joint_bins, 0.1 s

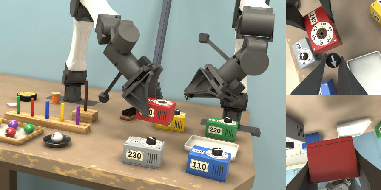R joints 43 21 95 23 57 -31, 363 81 101, 4 77 -64, -100 6 2, 60. L joints -3 12 94 77 51 44, 352 186 165, -1 -62 -78, -75 52 -40, 23. Camera 1200 283 348, -94 -25 -23, -28 96 9

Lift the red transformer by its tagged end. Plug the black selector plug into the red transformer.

128 128 128 128 128 128 169 130 128 126 129 130 144 43
